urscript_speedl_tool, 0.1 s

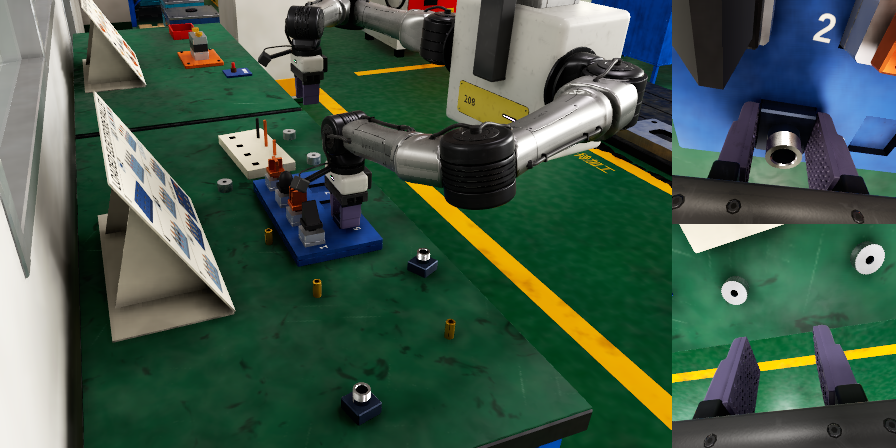R -69 480 1440, 0 100 0, -36 0 93, 46. L 19 590 1041, 0 100 0, -36 0 93, 40. Base. Camera 630, 0 51 86, 100 0 0

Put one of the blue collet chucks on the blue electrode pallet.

speedl(in_tool([0.000, 0.000, 0.000, 0.00, 0.00, 0.00]), a=5) # right
rq_move(131) # right
speedl(in_tool([0.000, 0.000, 0.000, 0.00, 0.00, 0.00]), a=5) # left
rq_move(115) # left
set_base([0.000, 0.000, 0.00])
